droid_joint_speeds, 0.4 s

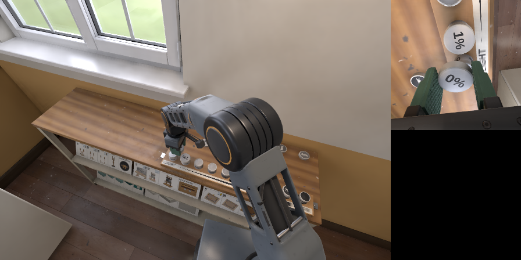R joints -46 39 92 0 49 -38, 411 359 94, 0 -1 -100, -100 10 0, 40. Torso joints 455. Base. Camera 14 186 718, 62 16 -77, 25 -97 0

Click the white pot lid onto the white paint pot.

[-0.11, 0.14, -0.20, 0.00, 0.07, 0.11, 0.68, 0.000, 0.000, 0.000, 0.000]
